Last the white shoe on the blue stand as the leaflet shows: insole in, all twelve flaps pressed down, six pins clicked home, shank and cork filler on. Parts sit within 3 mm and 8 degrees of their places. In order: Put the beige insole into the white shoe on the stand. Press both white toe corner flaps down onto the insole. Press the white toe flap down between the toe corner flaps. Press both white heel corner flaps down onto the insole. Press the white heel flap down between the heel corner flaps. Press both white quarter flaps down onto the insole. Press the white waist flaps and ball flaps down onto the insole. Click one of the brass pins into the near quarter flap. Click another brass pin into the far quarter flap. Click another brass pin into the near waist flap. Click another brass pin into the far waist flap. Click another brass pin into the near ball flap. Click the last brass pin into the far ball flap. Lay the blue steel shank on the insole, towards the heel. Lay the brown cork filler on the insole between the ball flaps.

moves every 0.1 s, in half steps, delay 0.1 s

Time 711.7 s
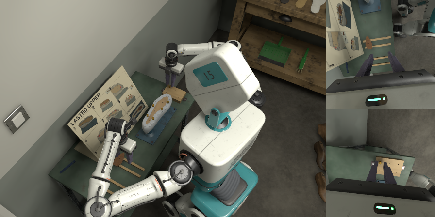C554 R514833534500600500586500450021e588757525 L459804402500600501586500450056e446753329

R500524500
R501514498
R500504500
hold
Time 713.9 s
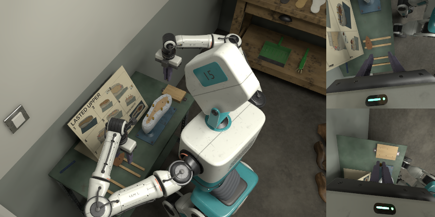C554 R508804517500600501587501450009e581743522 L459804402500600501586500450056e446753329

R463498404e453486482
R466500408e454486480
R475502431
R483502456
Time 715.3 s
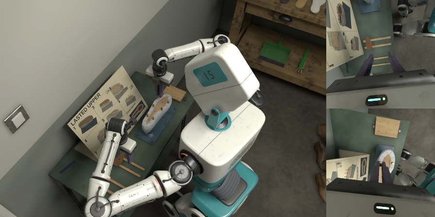C554 R499805493500600500587500450009e570741517 L459804402500600501586500450056e446753329

R500520500
R500520500
R500520500
R500522500500502500500
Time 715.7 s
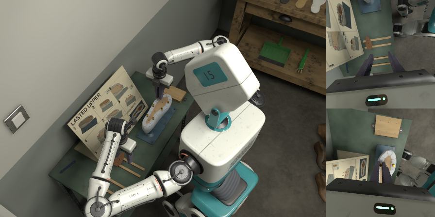C554 R498810493500600500587500450009e570743518 L459804402500600501586500450056e446753329

R500522500
R500520500500500500500
hold
hold
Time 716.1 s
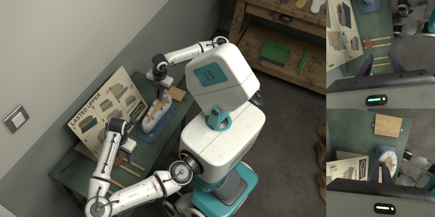C554 R498811493499600501587501450009e570744518 L459804402500600501586500450056e446753329

R500506500
R500502500501500498514
R500500500500500500512
hold
hold
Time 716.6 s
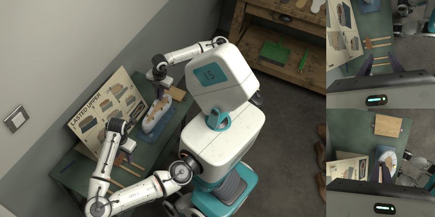C554 R498811493499600501587501450010e570744518 L459804402500600501586500450056e446754329

hold
hold
hold
hold
R504480501 L480506491500500500540
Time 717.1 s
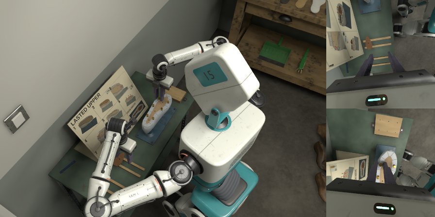C554 R498812493499600501587501450021e570744518 L459804402500600501586500450056e446753329

R511462507500500500539 L458512479500500500540
R538458520 L436518467500500500540
R565468536 L419520460500500500540
R581480546 L410524464499500502528
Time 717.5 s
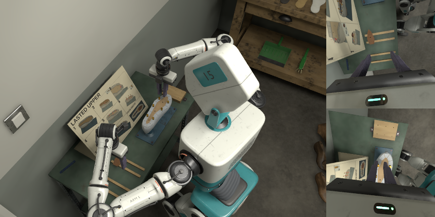C554 R506804498499600501587502450029e579741521 L446808396501600501586500450095e450757322

R585490547e588496519 L406528471499502502500
R585492547 L403530483499506502500
R587492547 L403530493499508502500
R586492549 L404532510499512502500
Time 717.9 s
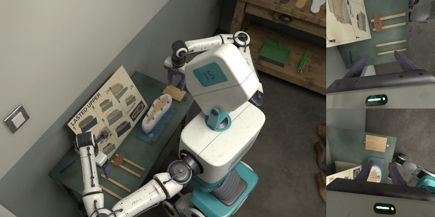C554 R523802507498600501587502450060e594741524 L427813391501600501585499447102e451758320

R584492549 L405534523499514504500e476494545
R581492546 L408534536499516504500
R576494541 L412534543501516504500
R556496531 L420542545501516502500
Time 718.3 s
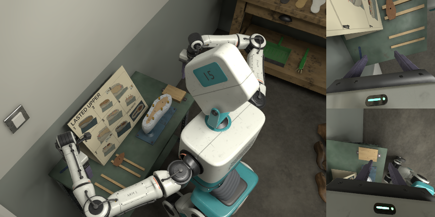C554 R541800517498600501587502450060e614745524 L407821397501600500579499438102e446758330

R534496519 L429546541499514502500
R516498508 L448552532499510504500
L470556521501506504500
L485548511501504502500
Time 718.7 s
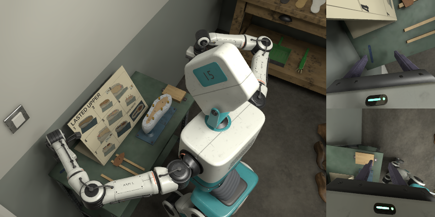C554 R548799521499600501587501450060e622747522 L394831404501600499573499432102e441760344

L493536504
L497520503
hold
hold
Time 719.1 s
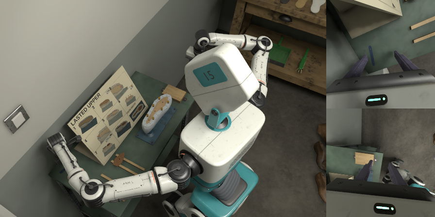C554 R548799521499600501587501450060e622747522 L393838405500600500572500431102e440763347

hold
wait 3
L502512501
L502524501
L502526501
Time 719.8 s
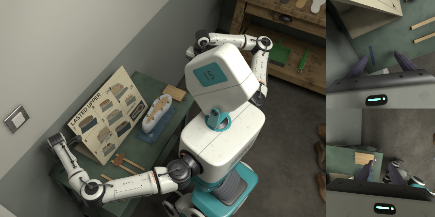C554 R548799521499600501587501450060e622747522 L393839405500600500572500431102e440763347

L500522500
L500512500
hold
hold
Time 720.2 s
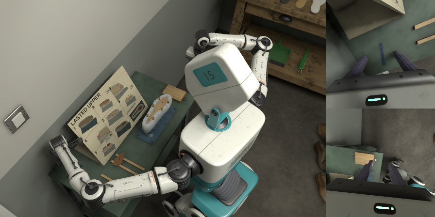C554 R548799521499600501587501450060e622747522 L393843405500600500572500431102e440765347

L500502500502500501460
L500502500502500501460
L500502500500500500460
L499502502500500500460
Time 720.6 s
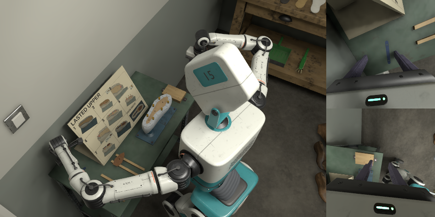C554 R548799521499600501587501450060e622747522 L393843405500600500572500431080e440765347

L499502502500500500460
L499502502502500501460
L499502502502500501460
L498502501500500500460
